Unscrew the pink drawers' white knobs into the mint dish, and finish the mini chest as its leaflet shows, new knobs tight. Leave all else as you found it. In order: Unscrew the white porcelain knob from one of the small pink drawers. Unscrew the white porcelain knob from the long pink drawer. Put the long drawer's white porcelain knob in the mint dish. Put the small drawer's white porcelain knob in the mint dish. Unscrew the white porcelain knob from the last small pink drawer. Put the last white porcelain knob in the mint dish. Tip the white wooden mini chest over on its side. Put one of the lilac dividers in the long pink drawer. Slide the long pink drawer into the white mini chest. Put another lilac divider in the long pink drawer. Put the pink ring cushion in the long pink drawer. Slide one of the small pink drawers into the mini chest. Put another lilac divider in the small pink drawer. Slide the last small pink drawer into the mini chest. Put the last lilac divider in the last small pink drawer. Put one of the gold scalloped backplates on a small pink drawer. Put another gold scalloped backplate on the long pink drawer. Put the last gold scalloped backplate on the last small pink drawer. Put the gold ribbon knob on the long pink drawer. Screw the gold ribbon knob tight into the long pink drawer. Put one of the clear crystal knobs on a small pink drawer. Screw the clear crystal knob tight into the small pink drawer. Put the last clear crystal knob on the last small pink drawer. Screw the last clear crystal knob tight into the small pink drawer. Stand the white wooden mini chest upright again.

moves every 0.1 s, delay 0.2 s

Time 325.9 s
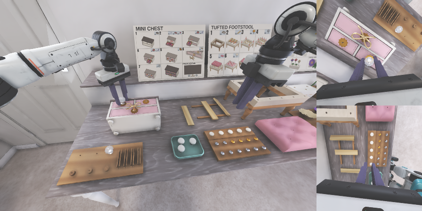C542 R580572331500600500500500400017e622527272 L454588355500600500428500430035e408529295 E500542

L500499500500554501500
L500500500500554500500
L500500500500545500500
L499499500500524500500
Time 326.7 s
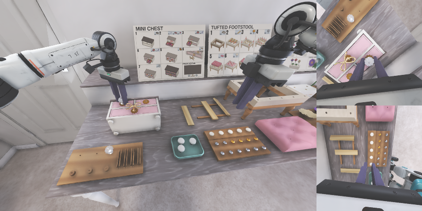C542 R580572331500600500500500400017e622527272 L453588355500600500412500547035e408529295 E500542

hold
hold
L500499499
hold
hold
L500499500500500500510
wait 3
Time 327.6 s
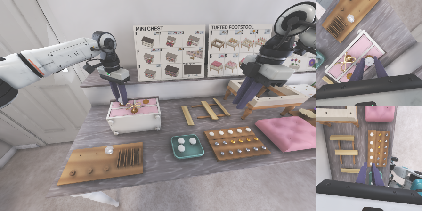C542 R580572331500600500500500400017e622527272 L454588355500600500412500547035e408529295 E500542

hold
hold
L500501500500499500500
L500500500500482500500
L500500500500459500500
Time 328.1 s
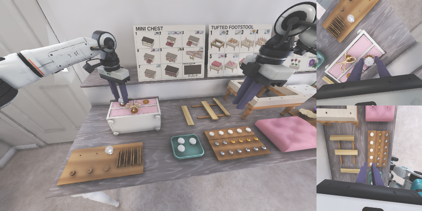C542 R580572331500600500500500400017e622527272 L453588355500600500411500547045e408529295 E500542

L500500500500448500500
L500500500500446500500
L500500500500446500500
L500500500500446500500e501494500
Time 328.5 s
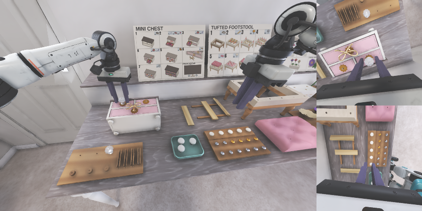C542 R580572331500600500500500400017e622527272 L453588355500600500400500497045e408529295 E500542

L500500500500446500500
L500500500500446500500
L500500500500446500500
L500500500500446500500
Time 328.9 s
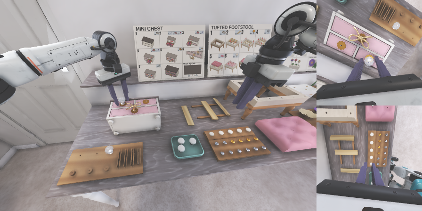C542 R580572331500600500500500400017e622527272 L453588355500600500435500424045e408527295 E500542

L500500500500446500500
L500500500501446500500
L500500500501446500500
L500500500500446499500
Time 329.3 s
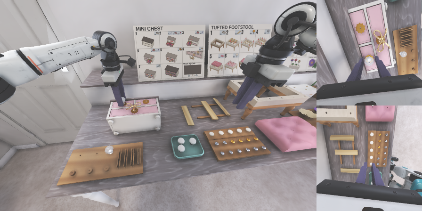C542 R580572331500600500500500400017e622527272 L453588355499600500514500401045e409527295 E500542

L500500500500446499500
L500500500500446500500
L500500500500446500500
L500500500500446500500e500495499
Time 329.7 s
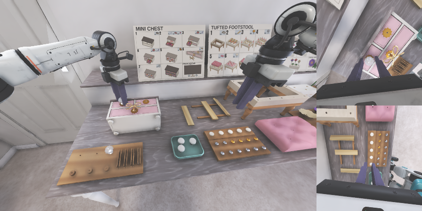C542 R580572331500600500500500400017e622527272 L453588355500600500583500444045e408527295 E500542

L500500500500446500500
L500500500500446500500
L500500500500446500500
L500500500500446500500
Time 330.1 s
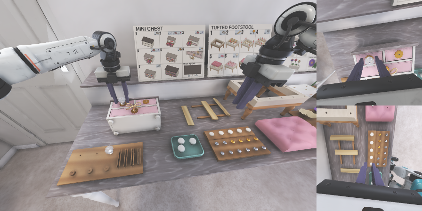C542 R580572331500600500500500400017e622527272 L453588355500600500597500524045e408525295 E500542

L500500500500446500500
L500500500500447500500
L500500500500464500500
hold
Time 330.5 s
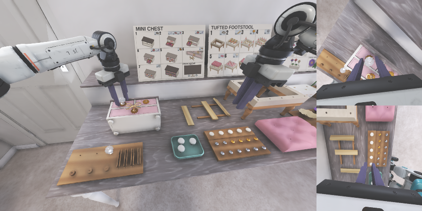C542 R580572331500600500500500400017e622527272 L453588355500600500548500588045e408524295 E500542

L500500500500498500500
L500500500500500500460
L500500500500500500460
L500500500500500500460
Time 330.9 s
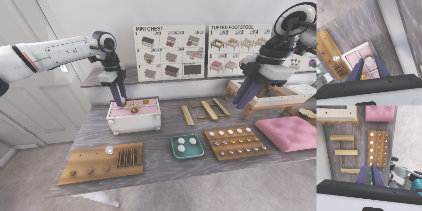C542 R580572331500600500500500400017e622527272 L453588355500600500517500599045e408524295 E500542

hold
L500500500500500500461
hold
L500500499500502501500
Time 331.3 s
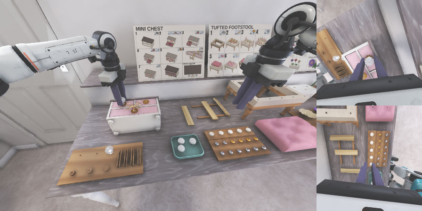C542 R580572331500600500500500400017e622527272 L454588355500600500517500599035e408524295 E500542

L500500499500519501500
L500500500500541500500
L499500500499552500500
L500500500500554500500
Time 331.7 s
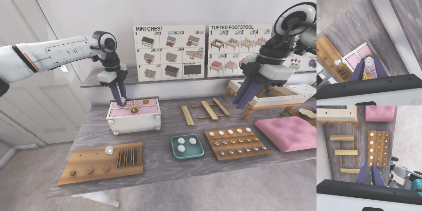C542 R580572331500600500500500400017e622527272 L454588355500600501538500593035e408524295 E500542

L500500500500554500500e500500500
L500500500500554500500
L500500500500554500500
L500500500500554500500
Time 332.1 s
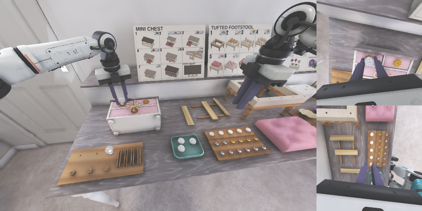C542 R580572331500600500500500400017e622527272 L454588355500600500594500534035e408525295 E500542

L500500500500554500500
L499500500500554501500
L499500500500554501500
L499500500500554500500
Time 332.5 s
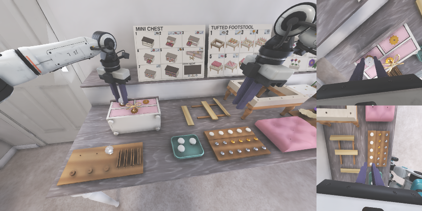C542 R580572331500600500500500400017e622527272 L454588355500600500589500453035e408527295 E500542

L499500500500554500500
L499500500500554501500
L499500500500554501500
L499500500500554500500e500498500
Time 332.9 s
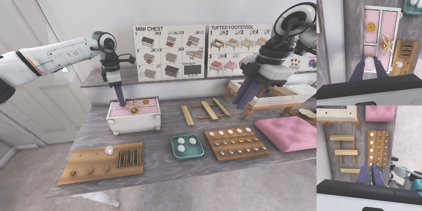C542 R580572331500600500500500400017e622527272 L454588355500600500525500403035e408528295 E500542

L499500501500554500500
L499500501500554500500
L499500500500554500500
L499500500500554500500
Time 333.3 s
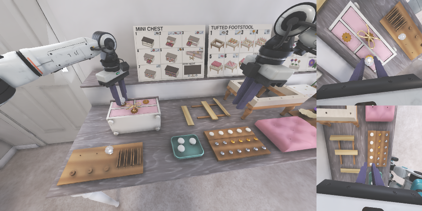C542 R580572331500600500500500400017e622527272 L453588355500600500445500417035e408528295 E500542

L500500500500554500500
L500500500500554501500
L500500500500554501500
L500499500500553500500
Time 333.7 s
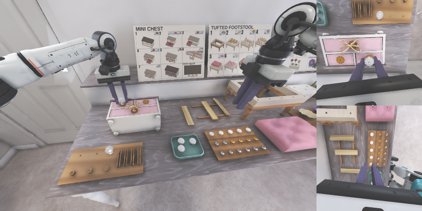C542 R580572331500600500500500400017e622527272 L453588355500600500401500485035e408529295 E500542

L500499500500536500500
hold
L500500500500502500500
hold
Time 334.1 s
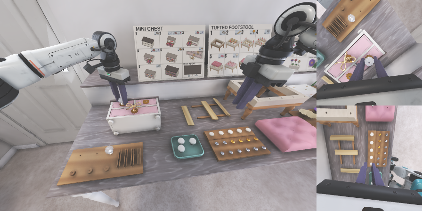C542 R580572331500600500500500400017e622527272 L453588355500600500411500546035e408530295 E500542

hold
L500499500500500500510
hold
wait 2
L500500500500493500500
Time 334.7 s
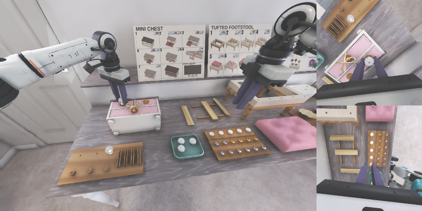C542 R580572331500600500500500400017e622527272 L453588355500600500412500547038e408530296 E500542

L500501500500472500500
L500501500500454500500
L500500500500447500500
L500500500500446500500e500495499
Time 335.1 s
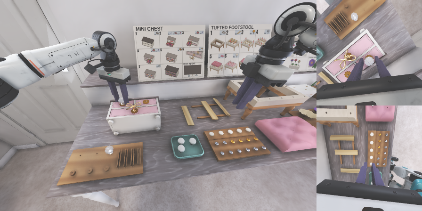C542 R580572331500600500500500400017e622527272 L453588355500600500404500529045e408530296 E500542

L500500500500446500500
L500500500500446500500
L500500500500446500500
L500500500500446500500
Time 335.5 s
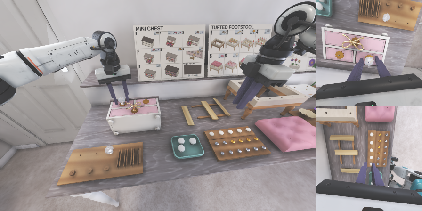C542 R580572331500600500500500400017e622527272 L453588355500600500414500449045e408528295 E500542

L500499500500446500500
L500500500501446500500
L500500500501446500500
L500500500500446500500
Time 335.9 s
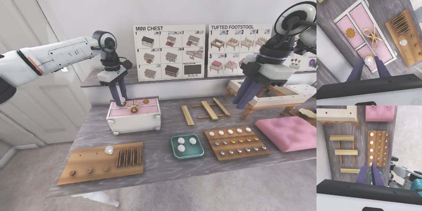C542 R580572331500600500500500400017e622527272 L453588355499600500480500402045e409528295 E500542

L500500500500446499500
L500500500500446500500e500495499
L500500500500446500500
L501500500501446500500
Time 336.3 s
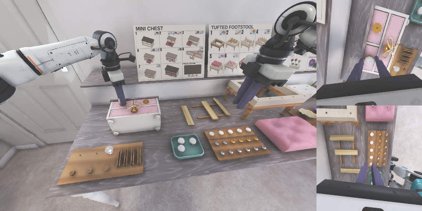C542 R580572331500600500500500400017e622527272 L453588355500600500559500420045e408527295 E500542

L500500500500446500500
L499500500500446500500
L500500500500446500500
L500500500500446500500
